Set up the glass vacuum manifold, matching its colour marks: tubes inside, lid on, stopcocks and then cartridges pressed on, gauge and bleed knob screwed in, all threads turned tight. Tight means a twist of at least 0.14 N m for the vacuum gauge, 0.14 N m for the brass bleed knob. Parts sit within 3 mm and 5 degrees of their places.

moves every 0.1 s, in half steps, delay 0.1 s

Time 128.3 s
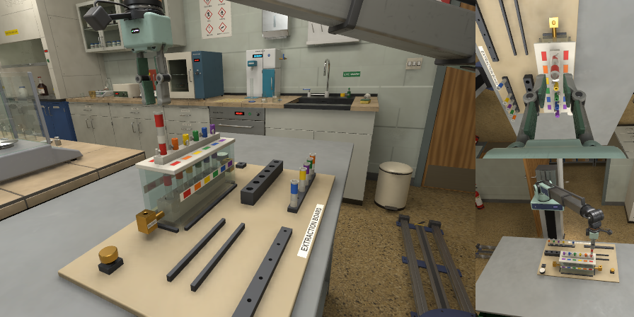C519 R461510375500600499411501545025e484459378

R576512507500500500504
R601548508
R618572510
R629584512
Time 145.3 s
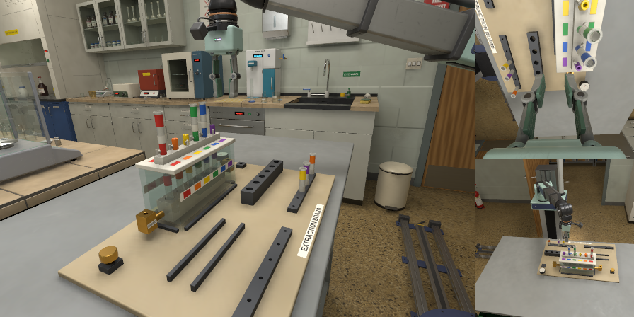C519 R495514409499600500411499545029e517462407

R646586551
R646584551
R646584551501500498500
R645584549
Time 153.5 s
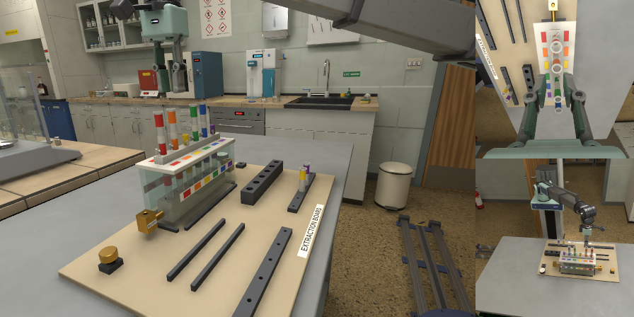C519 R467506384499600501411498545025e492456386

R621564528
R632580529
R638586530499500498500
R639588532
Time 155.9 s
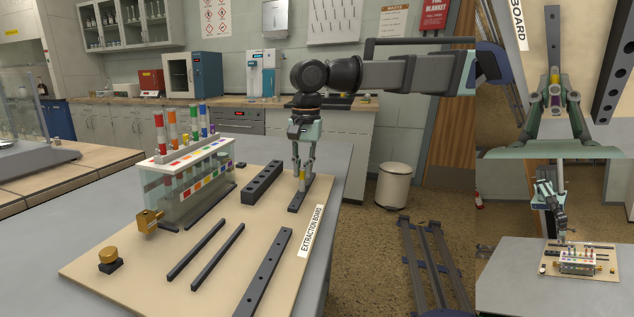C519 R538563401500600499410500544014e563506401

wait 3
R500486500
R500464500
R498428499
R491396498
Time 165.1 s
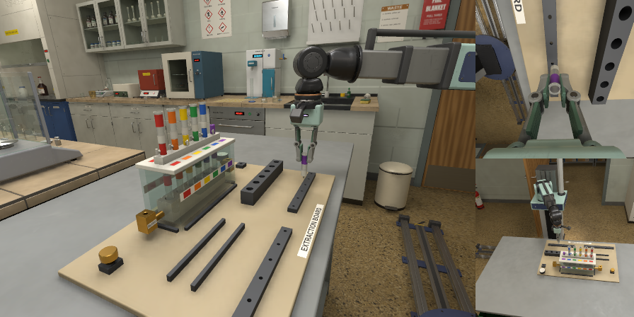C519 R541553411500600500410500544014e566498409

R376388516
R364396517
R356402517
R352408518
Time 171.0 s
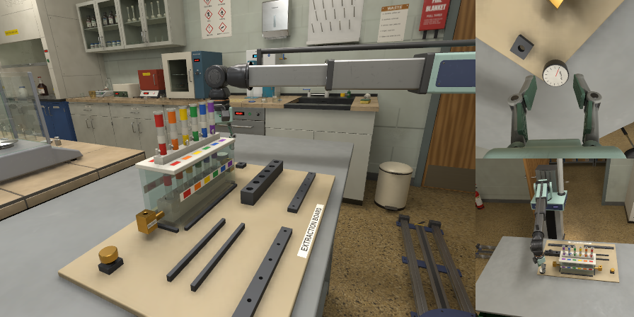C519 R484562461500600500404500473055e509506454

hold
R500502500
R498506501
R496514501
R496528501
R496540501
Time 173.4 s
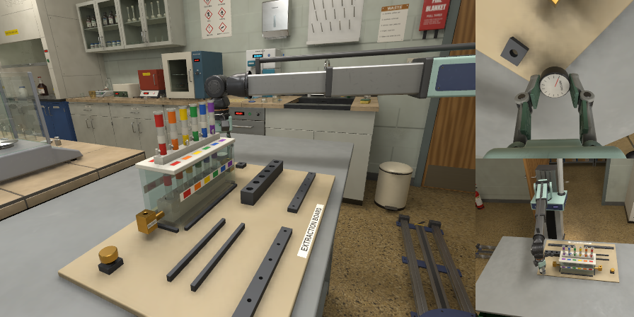C519 R484570461500600501404500473042e508512454

R506444482500490500500
R510432460500476500500
R516430428500452500500
R522436401500428500500
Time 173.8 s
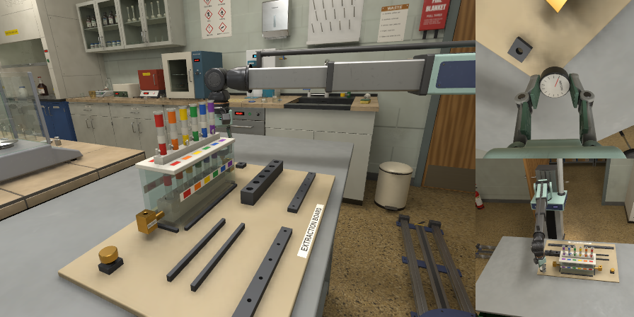C519 R484563459500600501405500469042e509506452

R524448388498410499500
R527460390498406499500
R520476410498420499500
R516488436500442500500
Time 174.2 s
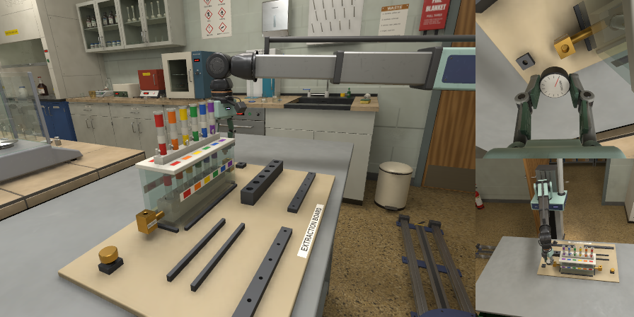C519 R488554444500600500426500433042e512499439

R509496463500464500500
hold
hold
hold
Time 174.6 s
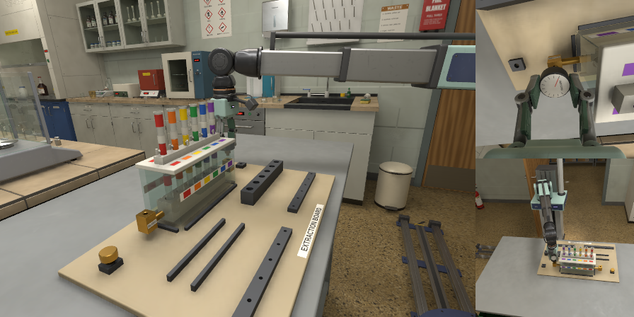C519 R490553436500600500446500416042e515497432

R499500498
hold
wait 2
R500504500
R500510500
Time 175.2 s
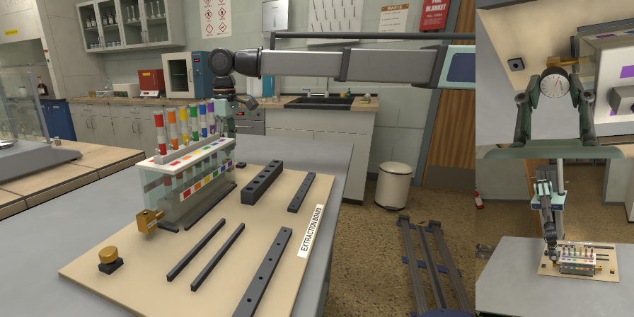C519 R490553435500600500446500416042e514497431

R500516500
R502520499
R502520499
R500518500
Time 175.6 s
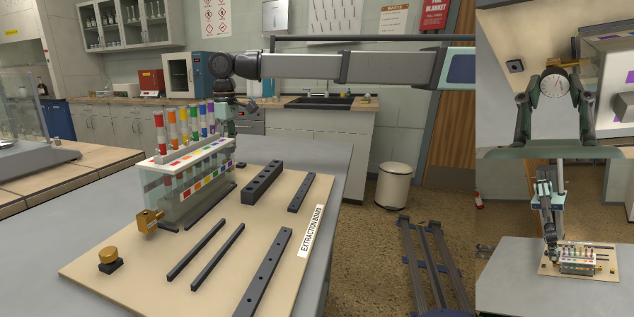C519 R490555435500600500446500416042e515499431

R500514500
R500510500500506500500
R500506500500530500500
R500506500500562500500
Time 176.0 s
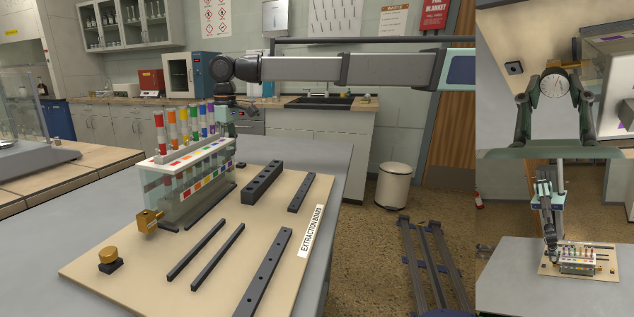C519 R490557435500600500445500416042e515501431

R500506500500598500500
R499506498500626500500
R499506498500644500500
R499506498500652500500
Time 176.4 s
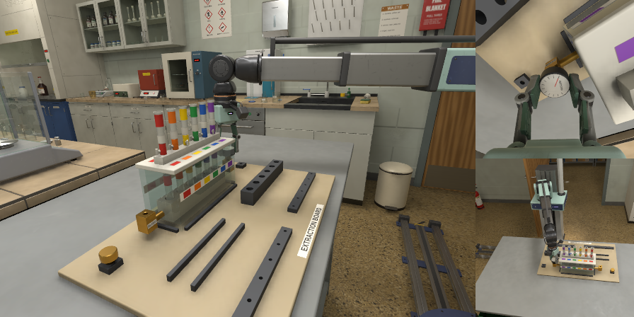C519 R490557436500600500411500453042e515501431

R499506498498656501500
R498506499498656501500
R498506499498656501500
R498506499498656501500
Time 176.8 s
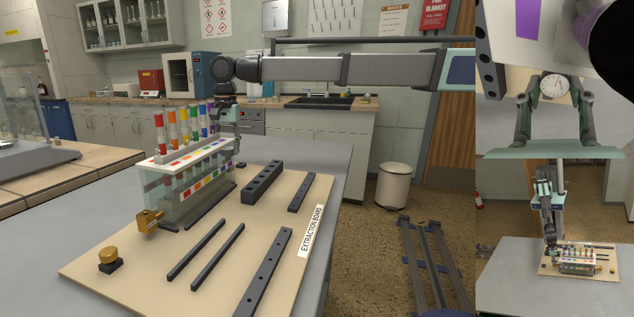C519 R490557436500600500406500533042e515501431

R498506499500656500500
R496506499500656500500
R496506499500656500500
R496506499500656500500
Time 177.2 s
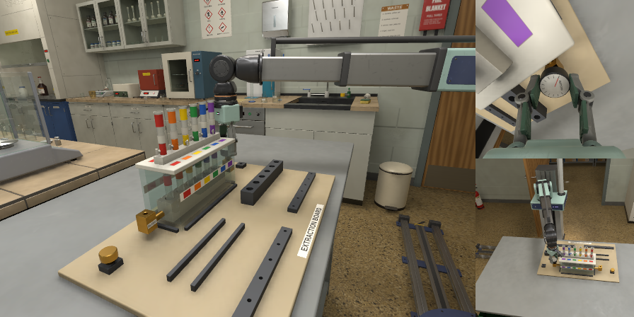C519 R490557435500600500460500592042e515501431

R496506499500658500500
R496506499500658500500
R494506502500658500500
R494506502500654500500
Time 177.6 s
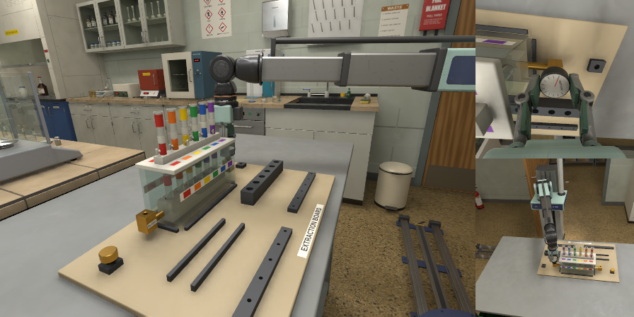C519 R490557435500600500542500591042e515501431

R496506501500642500500
R496506501501624502500
R497506503501594502500
R497508503500562500510
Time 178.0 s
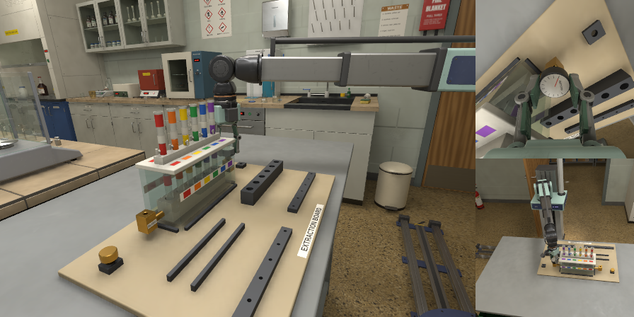C519 R490557435500600500592500540042e515501431

R497508503500534500507
hold
hold
hold
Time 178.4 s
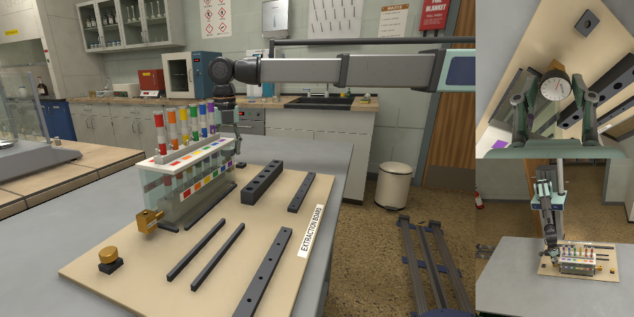C519 R490558435500600500598500520049e514502431

hold
hold
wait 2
R500500500500470500500
R500500500500436500500
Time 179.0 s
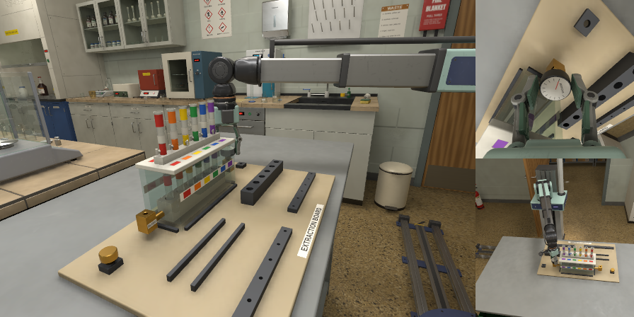C519 R490558435500600500598500520049e514502431

R500500500500396500500
R500500500500368500500
R500500500500350500500
R500500500500342500500
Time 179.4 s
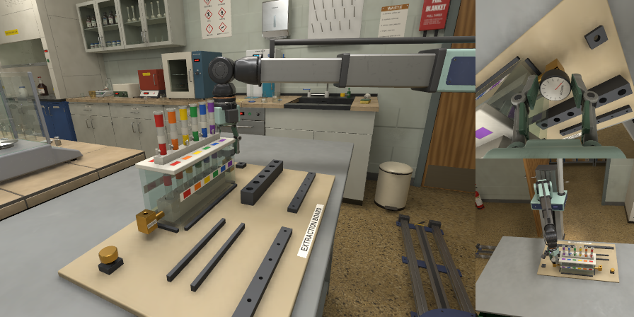C519 R490558435500600500580500560049e514502431

R500500500500340500500
R500500500500338500500
R500500500500338500500
R500500500500338500500
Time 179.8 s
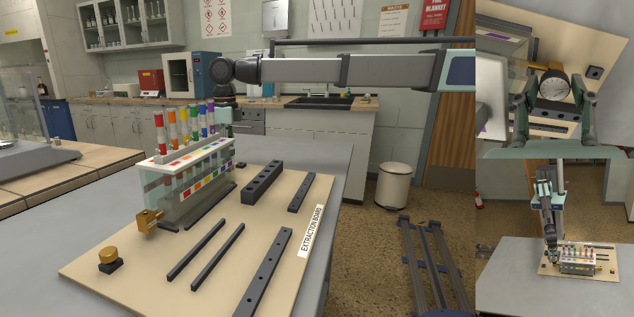C519 R490558435500600500508500600049e515502431

R500500500500338500500
R500500500500338500500
R500500500500338500500
R500500500500338500500
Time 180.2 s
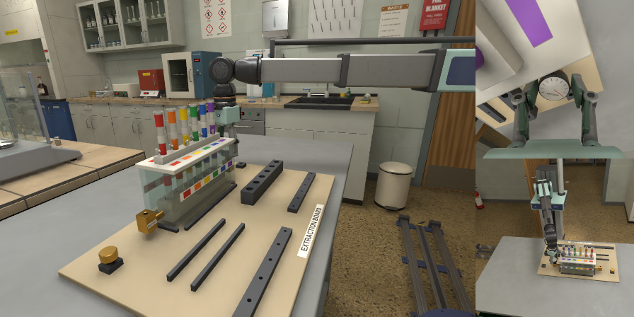C519 R490558435500600500429500570049e515502431

R500500500500338500500
R500500500500338500500
R500500500500338500500
R500500500500342500500
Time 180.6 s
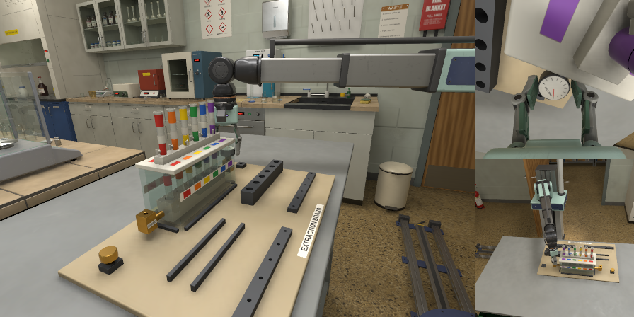C519 R490558435500600500400500491049e514502431

R500500500500364500500
R500500500500394500460
R500500500500434500460
R500500500500464500460
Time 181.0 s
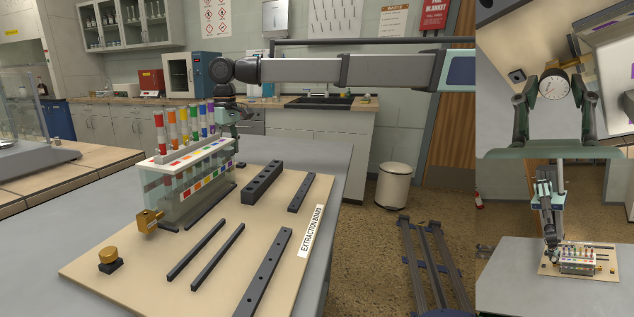C519 R490558435500600500434500425049e514502431

R500500500500486500460
R500500500500500500490
R500500500500528500490
R500500500500562500490
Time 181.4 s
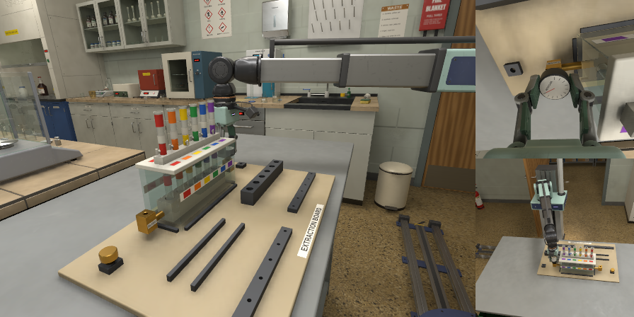C519 R490558435500600500446500416042e514502431

R500500500500600500500
R499500498500626500500
R499500498500642500500
R499500498500650500500
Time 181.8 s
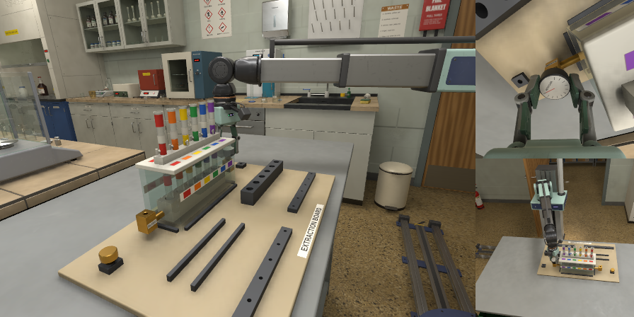C519 R490558436500600500416500446042e514502431

R499500498500654500500
R498500499500654500500
R498500499500654500500
R498500499500654500500
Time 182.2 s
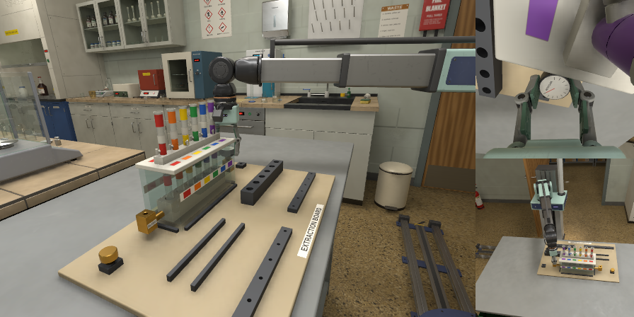C519 R490558436500600500403500524042e515502431

R498500499501656502500
R496500499501656502500
R496500499500656500500
R496500499500656500500
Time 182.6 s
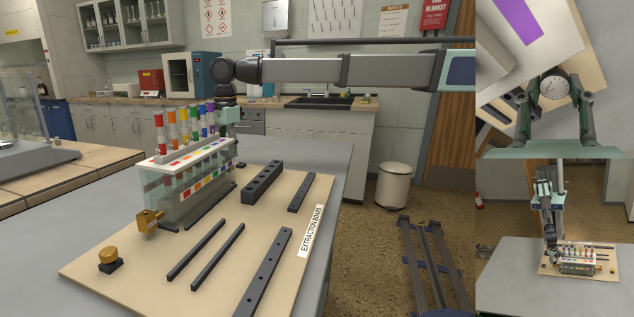C519 R490558435500600500452500588042e515502431

R496500499500656500500
R496500499500654500500
R496500501500654500500
R496500501500652500500
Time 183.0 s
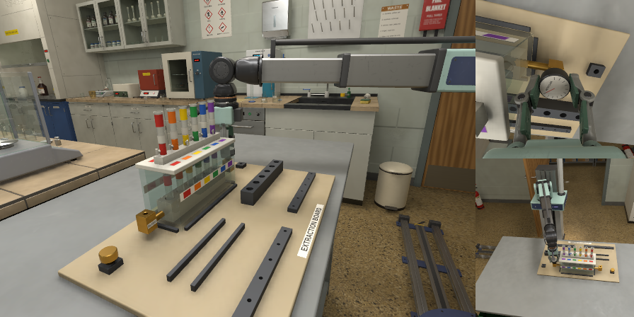C519 R490558435500600500533500595042e515502431

R496500501500642500500
R496500501500624500500
R496500501500592500500
R497500503500560500510
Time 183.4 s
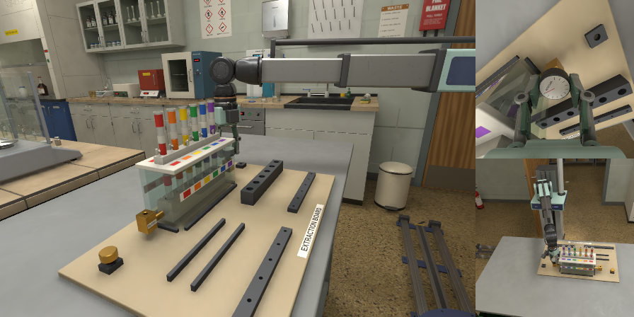C519 R490558435500600500589500545042e515502431

R497500503500532500506
hold
R498500501500506500500
hold
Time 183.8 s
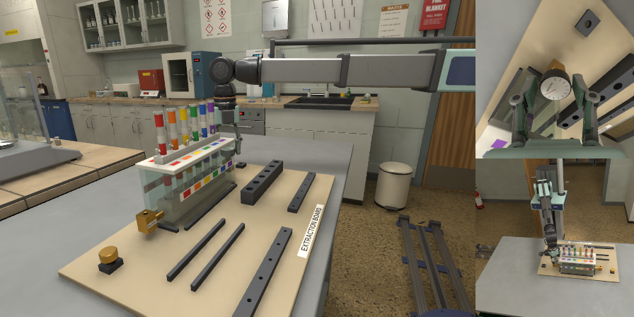C519 R490558435500600500598500521049e515502431

hold
hold
R500500500500468500500
R500500500500434500500
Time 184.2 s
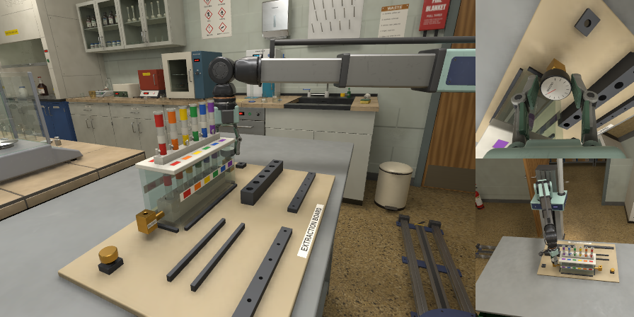C519 R490558435500600500598500520049e515502431

R500500500502394499500
R500500500502368499500
R500500500500352500500
R500500500500344500500
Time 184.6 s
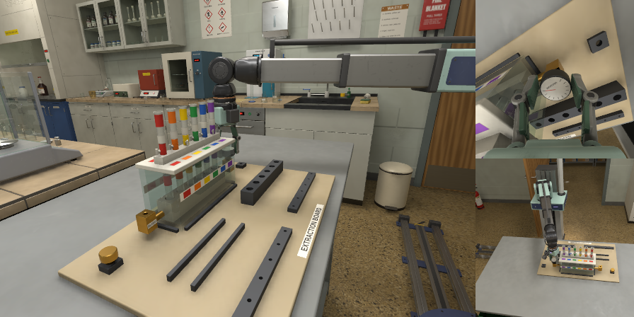C519 R490558435500600500573500568049e514502431

R500500500500340500500
R500500500500338500500
R500500500500338500500
R500500500500338500500
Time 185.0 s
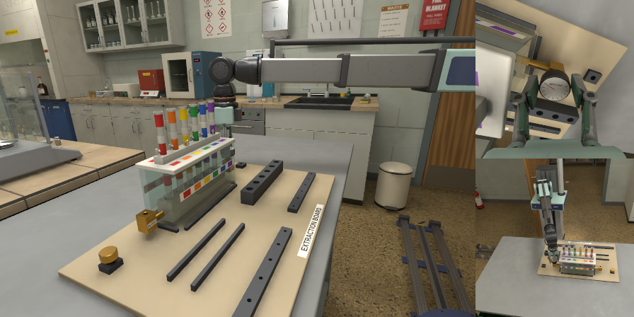C519 R490558435500600500497500600049e515502431

R500500500500338500500
R500500500500338500500
R500500500500338500500
R500500500500338500500
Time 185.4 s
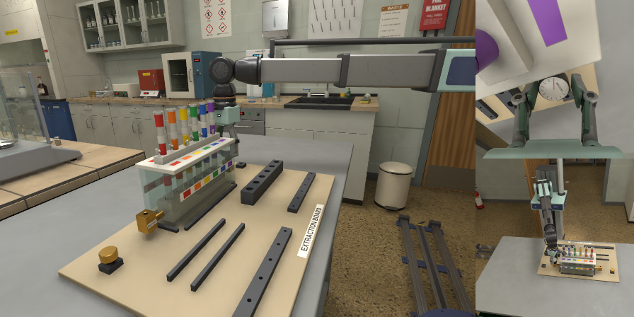C519 R490558435500600500422500562049e515502431

R500500500500338500500
R500500500500338500500
R500500500500338500500
R500500500500342500500
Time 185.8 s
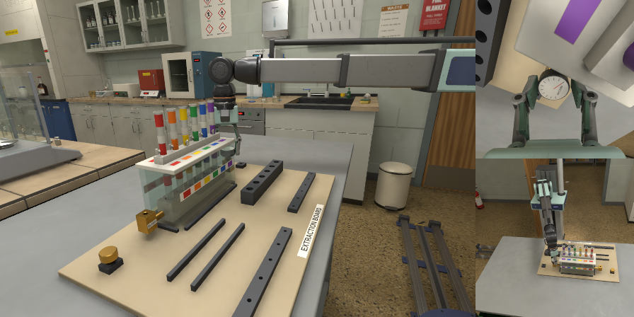C519 R490558435500600500402500481049e514502431

R500500500500364500500
R500500500500394500460
R502500499500432500460
R502500499500464500460
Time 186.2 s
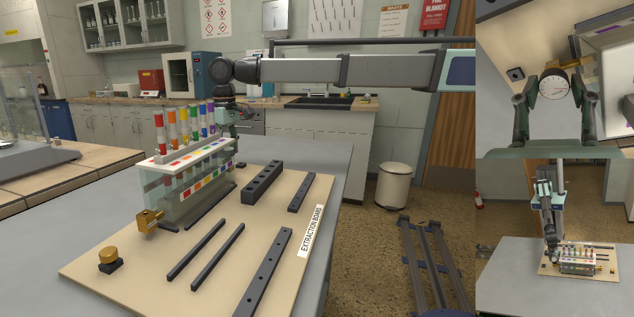C519 R490558435500600500438500422045e514502431

R500502500501486502460
R500502500498500501490
R500502500498528501490
R500502500498562501490
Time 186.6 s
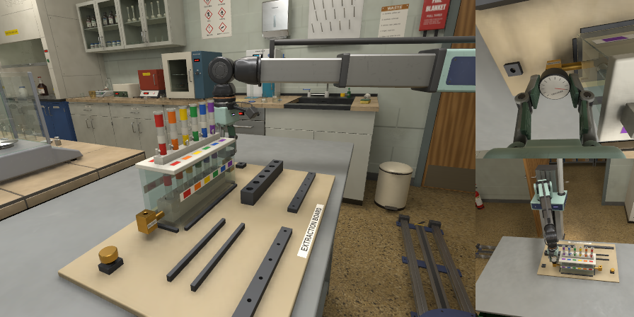C519 R490558435501600500445500416042e514502431

R500502500501600502500
R499502498501626502500
R499502498501642502500
R499502498501650502500
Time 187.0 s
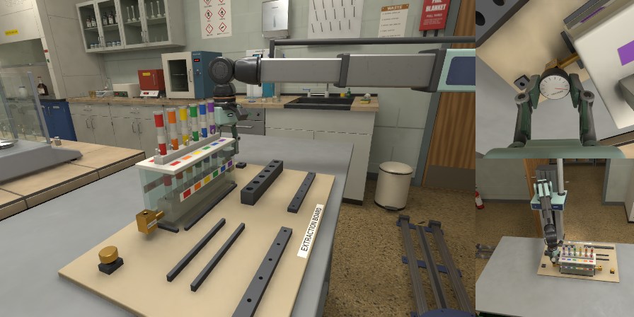C519 R490558436500600500411500454042e514502431

R499502498501654502500
R498502499501656502500
R498502499501656502500
R498502499501656502500
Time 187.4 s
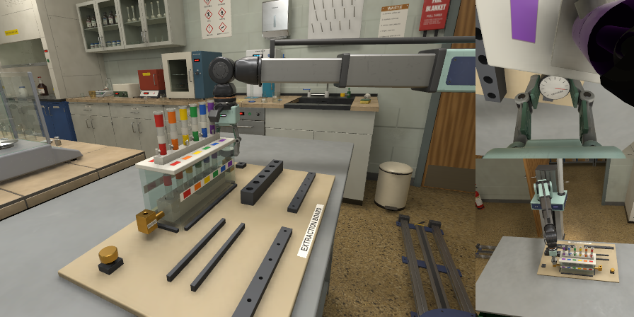C519 R490558436500600500406500534042e515502431

R498502499501654502500
R498502499501654502500
R496502499501654502500
R496502499501656502500
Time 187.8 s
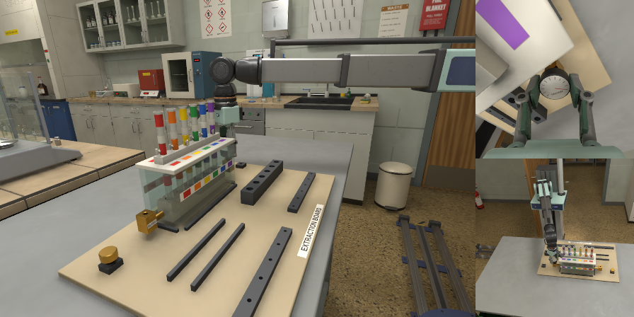C519 R490558435500600500461500592042e515502431

R496502499500656500500
R496502501500656500500
R496502501500654500500
R496502501502652499500
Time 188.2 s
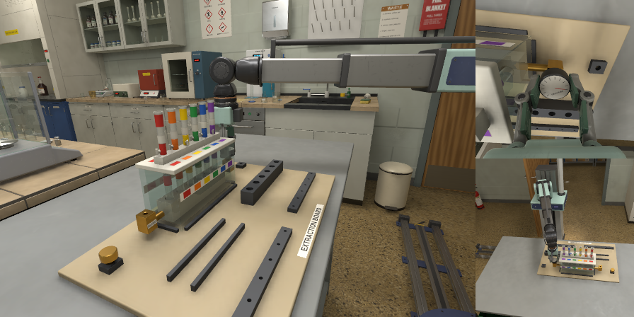C519 R490558435500600500542500591042e515502431

R496502501502642499500
R496502501500624500500
R496502501500592500500
R497502503500560500510
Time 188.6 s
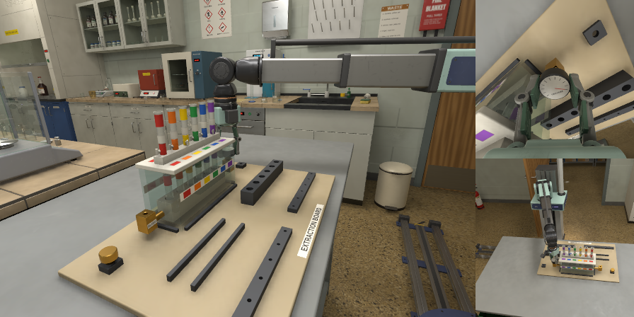C519 R490558435500600500592500539042e515502431

R497502503500532500507
hold
R500500500500506500500
hold
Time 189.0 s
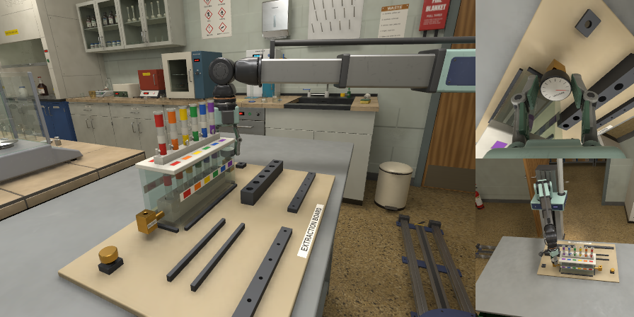C519 R490559435500600500598500520049e515502431

hold
hold
R500500500500468500500
R500500500502434499500
R500500500502394499500
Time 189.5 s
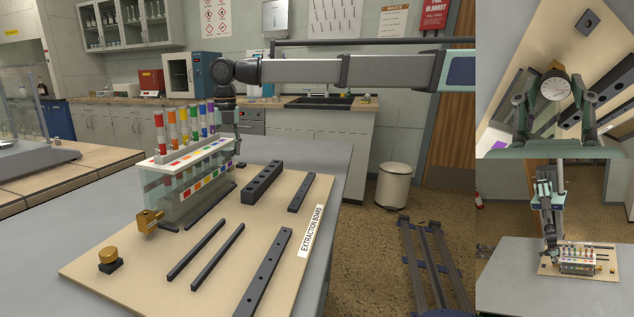C519 R490559435500600500597500522049e515502431

R500500500500368500500
R500500500500352500500
R500500500500344500500
R500500500500340500500
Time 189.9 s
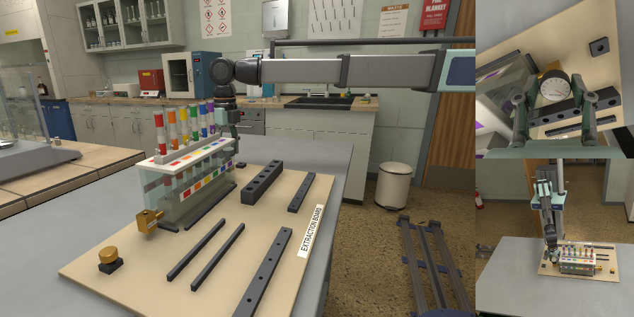C519 R490559435500600500566500575049e515502431

R500500500500338500500
R500500500500338500500
R500500500500338500500
R500500500500338500500
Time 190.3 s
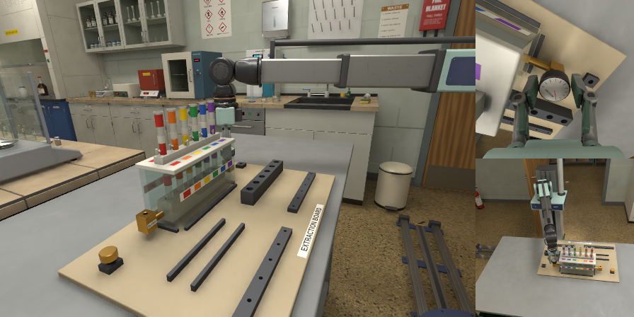C519 R490559435500600500486500599049e515502431

R500500500500338500500
R500500500500338500500
R500500500501338502500
R500500500501338502500
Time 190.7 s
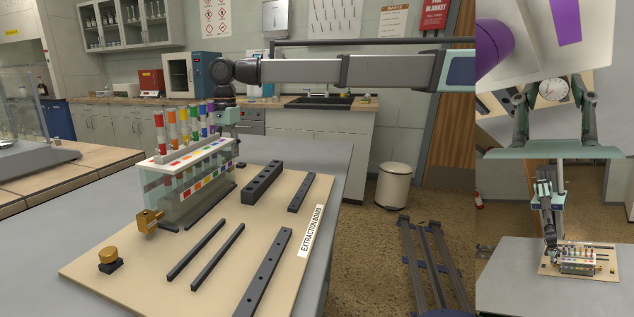C519 R490559435500600499415500553049e514502431

R500500500501338502500
R500500500500338500500
R500500500500342500500
R500500500500364500500
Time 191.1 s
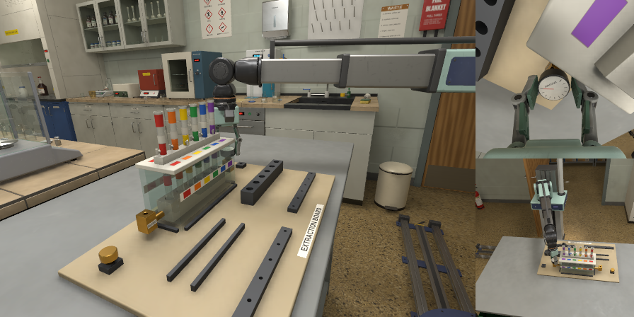C519 R490559435500600499405500470049e515502431

R500500500500394500460
R500500500500434500460
R500500500500464500460
R499500498500486500460
